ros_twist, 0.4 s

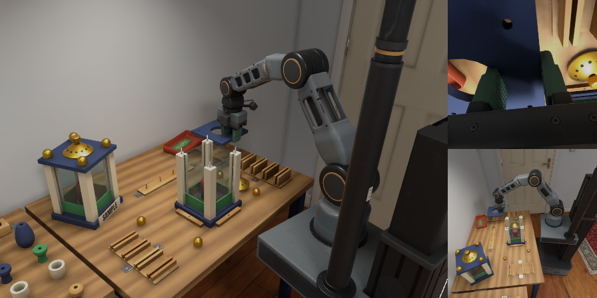R 568 -22 893, 1 1 -100, -98 -20 -1, 39. Base. Camera -392 776 1516, 69 -55 -48, -61 -79 2

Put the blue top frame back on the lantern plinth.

twist: {linear: {x: -0.111, y: 0.103, z: 0.162}, angular: {x: 0.00, y: 0.00, z: 0.00}}
gripper: {position: 0.029}
cmd_vel: {linear: {x: 0.000, y: 0.000}, angular: {z: 0.000}}
